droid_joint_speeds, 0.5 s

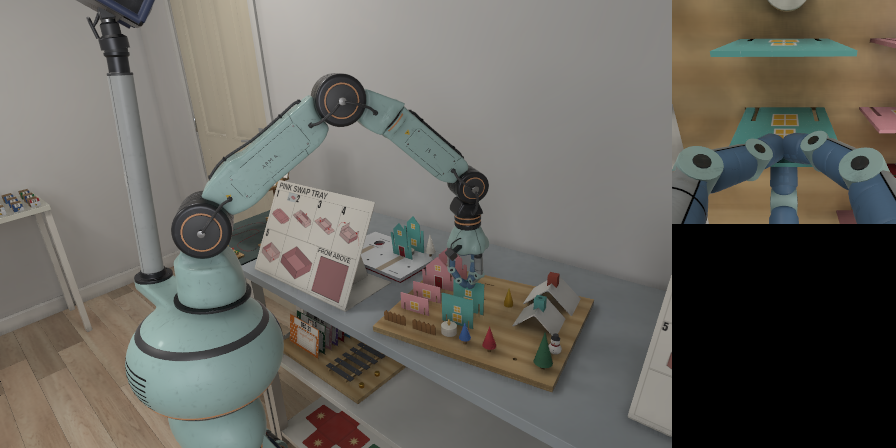R joints 32 45 86 4 45 -105, 477 -310 99, 0 0 -100, 34 94 0, 0, tips 0 -7 146, 6 3 146, -9 5 147. Torso joints 306. Base. Camera -400 -899 701, 59 72 -38, 74 -66 -10

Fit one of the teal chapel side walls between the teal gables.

[0.00, -0.08, -0.01, 0.00, 0.08, 0.00, 0.96, 0.000, 0.005, -0.002, -0.005, -0.003, -0.004, 0.005, -0.003, -0.004, 0.000, 0.000, 0.000, 0.000]
